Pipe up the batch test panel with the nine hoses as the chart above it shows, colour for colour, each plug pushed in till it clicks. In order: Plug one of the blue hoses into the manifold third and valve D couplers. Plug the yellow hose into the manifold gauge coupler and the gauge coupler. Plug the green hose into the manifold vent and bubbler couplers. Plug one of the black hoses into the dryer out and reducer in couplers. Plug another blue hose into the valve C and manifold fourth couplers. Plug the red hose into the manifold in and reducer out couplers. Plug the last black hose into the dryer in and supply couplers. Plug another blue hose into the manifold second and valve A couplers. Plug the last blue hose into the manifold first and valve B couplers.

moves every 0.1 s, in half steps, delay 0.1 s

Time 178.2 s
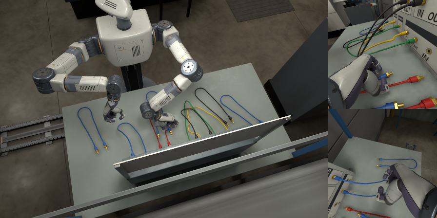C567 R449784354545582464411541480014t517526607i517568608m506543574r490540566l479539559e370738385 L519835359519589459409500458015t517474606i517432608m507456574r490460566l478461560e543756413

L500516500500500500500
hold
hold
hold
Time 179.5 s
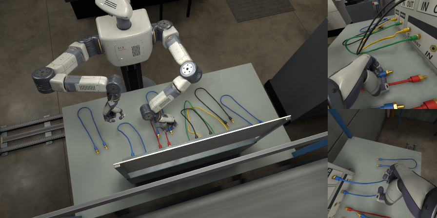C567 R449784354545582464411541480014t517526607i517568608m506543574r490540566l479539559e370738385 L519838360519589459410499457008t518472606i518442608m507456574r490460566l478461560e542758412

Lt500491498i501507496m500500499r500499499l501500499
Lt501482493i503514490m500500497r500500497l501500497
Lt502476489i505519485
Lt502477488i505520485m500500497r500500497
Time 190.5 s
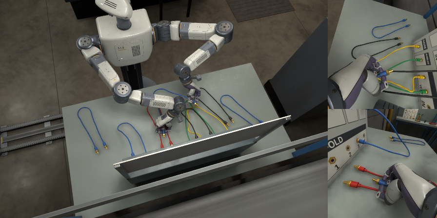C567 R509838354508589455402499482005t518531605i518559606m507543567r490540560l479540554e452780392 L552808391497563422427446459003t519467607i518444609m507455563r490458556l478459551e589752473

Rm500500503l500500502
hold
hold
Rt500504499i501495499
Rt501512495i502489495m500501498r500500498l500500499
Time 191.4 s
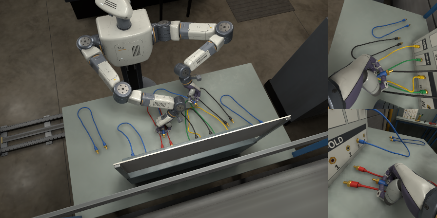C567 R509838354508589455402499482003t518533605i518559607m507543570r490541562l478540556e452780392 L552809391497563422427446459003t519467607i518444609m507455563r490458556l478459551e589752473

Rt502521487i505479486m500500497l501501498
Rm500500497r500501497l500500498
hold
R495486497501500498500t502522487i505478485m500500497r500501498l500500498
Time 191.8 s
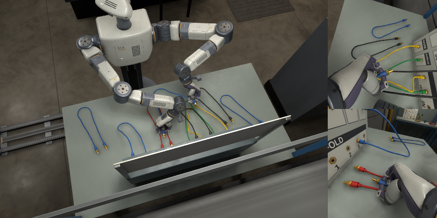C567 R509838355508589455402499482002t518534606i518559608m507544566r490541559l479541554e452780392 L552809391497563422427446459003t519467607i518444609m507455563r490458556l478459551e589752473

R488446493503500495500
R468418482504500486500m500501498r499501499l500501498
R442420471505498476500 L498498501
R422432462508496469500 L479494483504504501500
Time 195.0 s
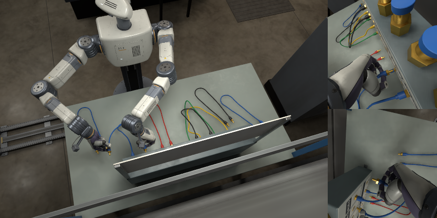C567 R441797320588542479455589487002t518534606i518558608m507545563r490542556l478542551e352774388 L483798323474590464412463471003t519467607i518444609m507455563r490458556l478459551e510752406

L501502498491498498500
L501502496482496495500
L503502495477494492500e534508503
L503502495475494493500
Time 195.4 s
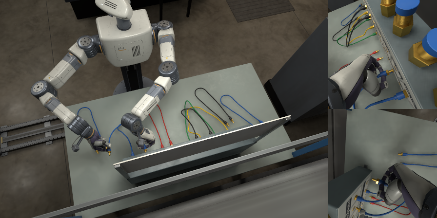C567 R441797320588542479455589487002t518534606i518558608m507545563r490542556l478542551e352774388 L483799322476587458412462472003t519467607i518444609m507455563r490458556l478459551e513751406

L504502491482496497500
L503500489493498498500
L503500489
L501500489
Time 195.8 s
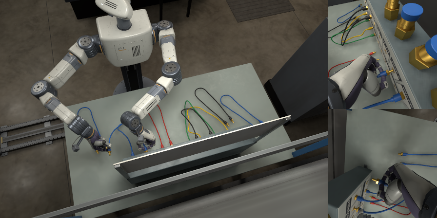C567 R441797320588542479455589487002t518534606i518558608m507545563r490542556l478542551e352774388 L484799320481582447411462474003t519467607i518444609m507455563r490458556l478459551e517752406

L503500489
L504500491e493510496
L502500493
hold
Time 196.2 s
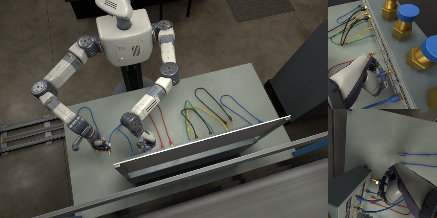C567 R441797320588542479455588487002t518534606i518558608m507545563r490542556l478542551e352774388 L485799319481582447411462474003t519467607i518443609m507455563r490458556l478459551e515754406

hold
hold
L502500491493498498500
L504500484487494498500
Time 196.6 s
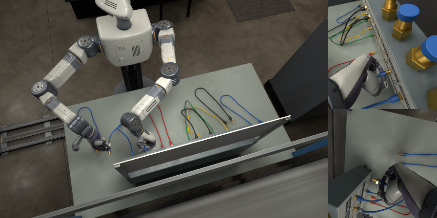C567 R441797320588542479455588487002t518534606i518558608m507545563r490542556l478542551e352774388 L485799318481582446411462474003t519467607i518443609m507455563r490458556l478459551e515754406

L506498477484494496500
L505496474484494494500e491510498
L507496467e482516497
L508498464e476514495
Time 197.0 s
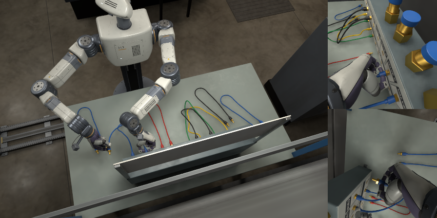C567 R441796321588542479455588487002t518534606i518558608m507545563r490542556l478542551e352774388 L485798316486577438411462474002t517466607i518443610m507455563r490458556l478459551e515755406

L504498472
L504498478
L504500484
L502502493
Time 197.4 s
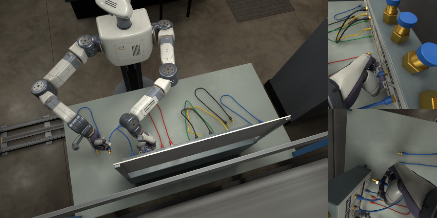C567 R441796321588542479455588487002t518534606i518558608m507545563r490542556l478542551e352774388 L486798314486576437411462473002t515465606i518441610m507455563r490458556l478459551e513757405

L500504500
L497504505
L497504505
hold
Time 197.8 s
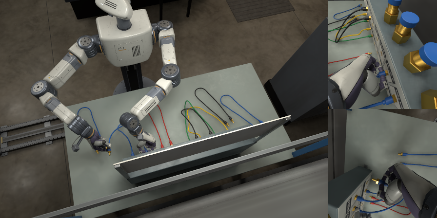C567 R441797320588542479455589487002t518534606i518558608m507545563r490542556l478542551e351774388 L486798315486576436411462474002t517466606i518442610m507455563r490458556l478459551e516756406

hold
R521536502502500499500 Lt502483490i505521487r500499500
R545572504504500499500 Lt500494497i501508496
R555590503503500497500 Lt500501500i500499500r500501500
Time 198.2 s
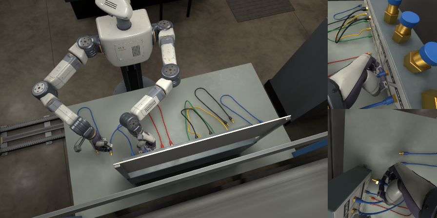C567 R444802320589542480455589488002t518534606i518558608m507545563r490542556l478542551e352775388 L486798315486576436411462474002t517466607i518442610m507455563r490458556l478459551e516756406

R555586503503498497500 L498500509t500503500i500497500r500501500
R563576509504498499500 L503490539501500502500t500505499i499495499
R573560514504500499500 L513482567500500506500t499510500i499489497m500501505r500500503l500500503
R584534517 L535510571501504516500i499491498m500500506r500501503l500501503
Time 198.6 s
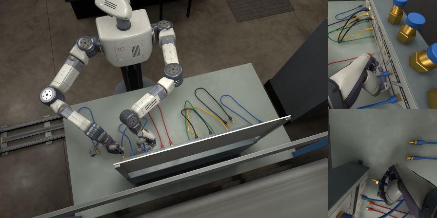C567 R457819321589541482457590490002t518534606i518558608m507545563r490542556l478542551e360783384 L486797320486576437411462474009t517470606i518438610m507455563r490459556l478459551e520755406

R587516512e559502475 L551548562504506528500t500502500i500496498m499500506r500501507l501502506
R561508489 L559570552505506532500m499500506l500501504
R531512470 L555570545504506530500l500500503
R507508475 L540558538505506524500i500501500m500501504r500500502l500500502
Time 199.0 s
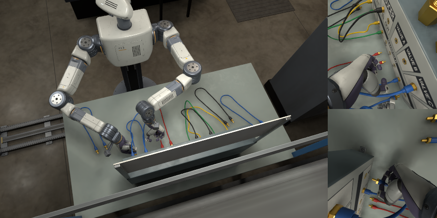C567 R472824321589541482457590491002t518534606i518558608m507545563r490542556l478542551e371784380 L496807333469573439419446476016t517475606i517432607m506456571r490460563l478460557e543759413

L527540528503506516500r500500502
R498498501 L515520515502504508500r500500502
L506506505l501500501
hold
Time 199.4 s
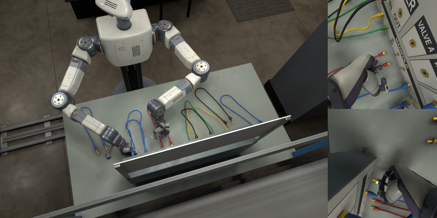C567 R472824319589541482457590491002t518534606i518558608m507545563r490542556l478542551e374785379 L500814338460570441424438478014t517474606i517432607m506457574r490460565l478461558e556766419

hold
hold
hold
hold
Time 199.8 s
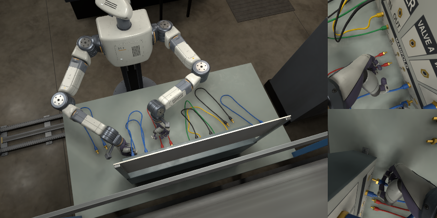C567 R472824319589541482457590491002t518534606i518558608m507545563r490542556l478542551e374785379 L500814338460570441424439478014t517474606i517432607m506457574r490460566l479460559e556766419

hold
R499498496498500499500
R498496492494502500500
R500496492493502498500
R502496491496502499500
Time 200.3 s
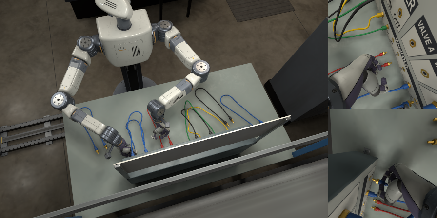C567 R472824318589540480457590489002t518534606i518558608m507545563r490542556l478542551e374785379 L500814338460571441424439478014t517474606i517432607m506457574r490460566l479460559e556766419

R501498489
R502500487
R505500488
R505500488
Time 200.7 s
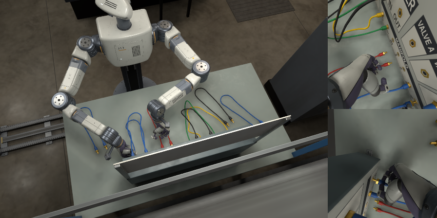C567 R472823316589539479458590488002t518534606i518558608m507545563r490542556l478542551e374785379 L500814338460571441424439478014t517474606i517432607m506457574r490460566l479460559e556766419

hold
hold
R502498491
R503498489495508497500
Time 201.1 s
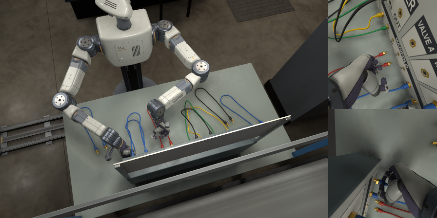C567 R473824315589540479458590488002t517534606i518559608m507545563r490542556l478542551e376785378 L500814338460570441424439478014t517474606i517432607m506457574r490460566l479460559e556766419

R504498484493514496500
R505496480491516498500
R506494471491516498500
R508494464493512498500
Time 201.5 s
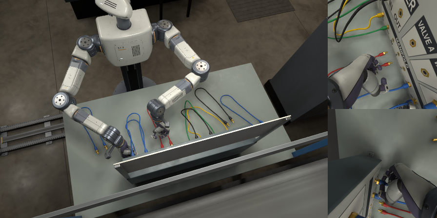C567 R473824313588538470457590488002t515535606i518559609m507545563r490542556l478542551e376785378 L500813339460570441424439478014t517474606i517432607m506457574r490460566l479460559e556766419

R507494460
R505492465
R505492476
R503494482
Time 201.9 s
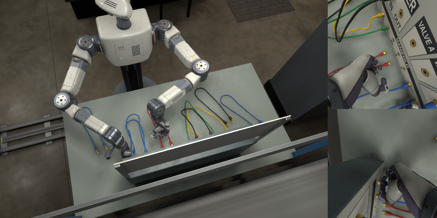C567 R474823311587537466457590489002t514535605i518559608m507545563r490542556l478542551e377785378 L500813339460570441424439478014t517474606i517432607m506457574r490460566l479460559e556766419

R504498491
R501498498
R499500504
R500500506
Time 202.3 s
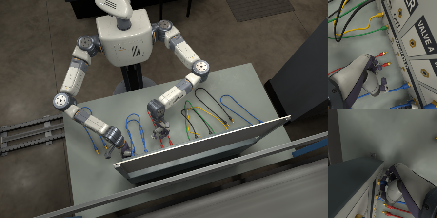C567 R473823311587536465458590488002t515535605i518559608m507545563r490542556l478542551e376785378 L500814338460571441424439478014t517474606i517432607m506457574r490460566l479460559e556766419

hold
hold
Rr500501499 L490470509502498487500
Rt503515491i503484489m500500502r500500501l500499501 L478440517507498475500
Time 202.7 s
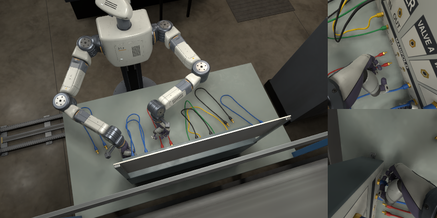C567 R474824311587536466458590488002t516535606i518559608m507545563r490542556l478542551e376785378 L501814338461571442424440477014t517474606i517432607m506457574r490460566l479460559e556766419

Rt502502498i501497496m500499507r501497504l501498506 L470424519510498468500
R493498506t501493502i499507499m499500508r501497507l501498505 L472426518510496468500
R464490521t501492500i498509499m499501507r500499508l500499504 L474428518510496468500
R431482535t500491501i498509500m500500506r500500505l500500503 L475430520510496470500e435424490
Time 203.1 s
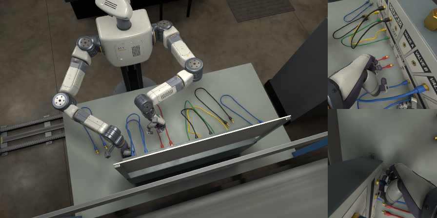C567 R472823312587536466458590488006t517532606i518562607m506544570r491540561l479539556e375785378 L496799342479581446413460472014t517474606i517432607m506457574r490460566l479460559e546755415

R409476522499500502500t500496500i499504500r500501503 L473428520510498468500e427408498
R409474503498498509500m500499502 L472432518508498471500e426414505
R433460505497494520500t500501500i500499500r500500501l500500502 L484460511507498481500e452450506
R454444515496494530500
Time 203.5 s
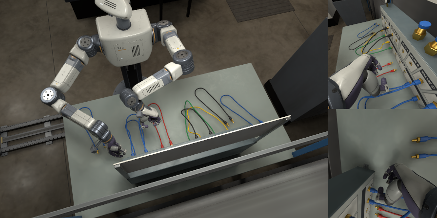C567 R454818316585539466454588486015t517526607i517569607m506544574r491541566l478539558e361783384 L490784347499587451407481469014t517474606i517432607m506457574r490460566l479460559e531738414

R469434523496494537500 L506500498
R470430527494492537500
R468430528494492537500 L498500501
R466430526496494537500
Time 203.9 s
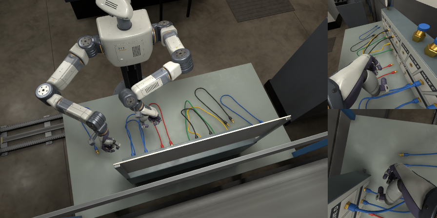C567 R446805321575558468434573480014t517526606i517568607m506543574r490540566l478539559e358773384 L492784347500588452407482468014t517474606i517432607m506457574r490460566l479460559e529736414

R468430526496492537500
R470432525493492535500
R470434527494494537500
R472438527495494535500
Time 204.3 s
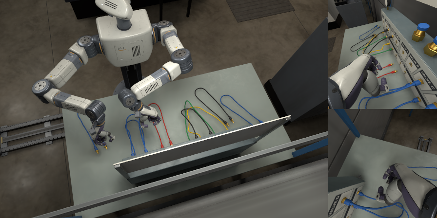C567 R438791327559575468419552474014t517526606i517568607m506543574r490540566l478539559e359763384 L491784346500588452407483468014t517474606i517432607m506457574r490460566l479460559e528736414

R482460516498496521500
R495486506
hold
R501500498
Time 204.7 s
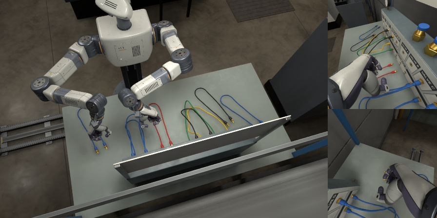C567 R435784330549581469414541471014t517526606i517568607m506543574r490540566l478539559e361757384 L491784347500588452407483468014t517474606i517432607m506457574r490460566l479460559e529736414

B500501500
B500510500
B500525500
B500538500
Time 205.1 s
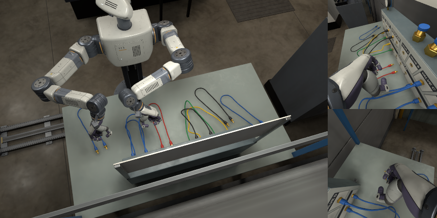C567 R436784330550581469414542471014t517526606i517568607m506543574r490540566l478539559e362757384 L492784347500588452407483468014t517474606i517432607m506457574r490460566l479460559e530736414

R514498504499500502500 B500544500
R509498504 B500541500
B499528500
B499511499
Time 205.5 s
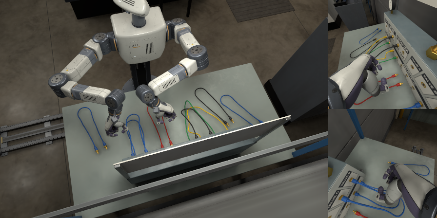C567 R456784336548582468413540471014t517526606i517568607m506543574r490540566l478539559e379757389 L513784353499588452407482468014t517474606i517432607m506457574r490460566l479460559e547736419

hold
hold
hold
hold
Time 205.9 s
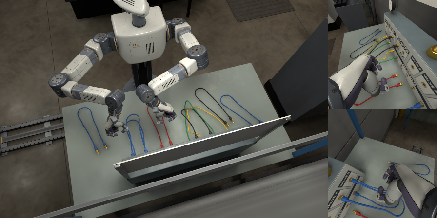C567 R454784336549581468413541471014t517526606i517568607m506543574r490540566l478539559e381757390 L511784352500588452407483469014t517474606i517432607m506457574r490460566l479460559e549736420

hold
hold
hold
hold
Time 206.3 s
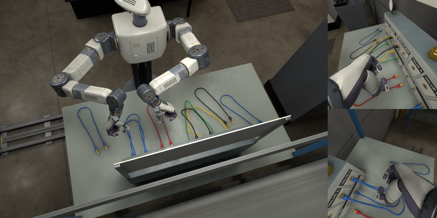C567 R455784336549581468413541471014t517526606i517568607m506543574r490540566l478539559e381757390 L512784353500588452407482469014t517474606i517432607m506457574r490460566l479460559e549736420

hold
L502506499
L504538486503500495500e482502495
L508572471503498489500e468518484
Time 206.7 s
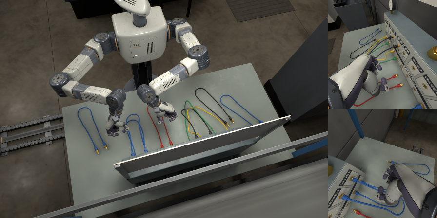C567 R455784336549581468413541471014t517526606i517568607m506543574r490540566l478539559e381757390 L512785352500588452407483468014t517474606i517432607m506457574r490460566l479460559e549736420

L508588462504498486500e469550473
L510590462505498488500e478582467
L510592464505498488500e481600470
L511590466503498489500e478606475
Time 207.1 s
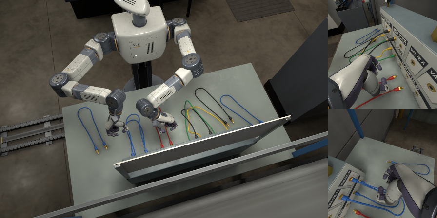C567 R455784336549581468413541471014t517526606i517568607m506543574r490540566l478539559e381757390 L514804345509589456406493467014t517474606i517432607m506457574r490460566l479460559e543746415

L507590473501498489500e479602483
L505590482500500492500e482592489
Re502500499 L502576491e489572497
L501558498e496552499
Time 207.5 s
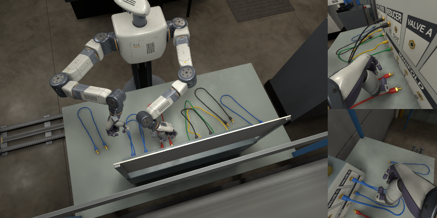C567 R455784336549581468413541471014t517526606i517568607m506543574r490540566l478539559e382757390 L516824339515589457406500466014t517474606i517432607m506457574r490460566l479460559e539767411

L500530500500500500500e496530499
L500510500
hold
hold
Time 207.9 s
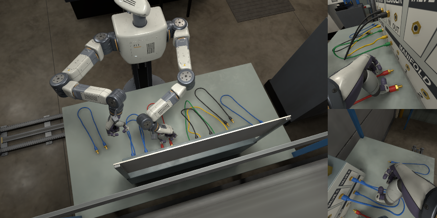C567 R455784336549581468413541471014t517526606i517568607m506543574r490540566l478539559e382758390 L516829339515589457406500466014t517474606i517432607m506457574r490460566l479460559e538775411

hold
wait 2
L522522496
L539544491
L531548493500498500500
